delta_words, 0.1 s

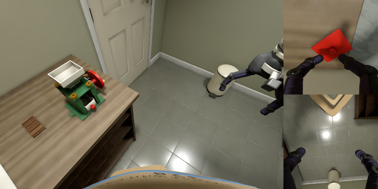R 301 315 220, 0 100 0, -72 0 70, 104, tips 0 -61 146, 0 60 147. L -719 492 223, -24 96 12, -50 -2 -87, 30, tips 0 24 146, 0 -23 146. Base. Camera 572, 0 80 60, 100 0 0

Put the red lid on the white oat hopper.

R right 0 tipaway 0 open 1t500500500i500500500 L left 6 down 3 away 2 tipaway 1 ccw 4 close 1i500500500 B500500500
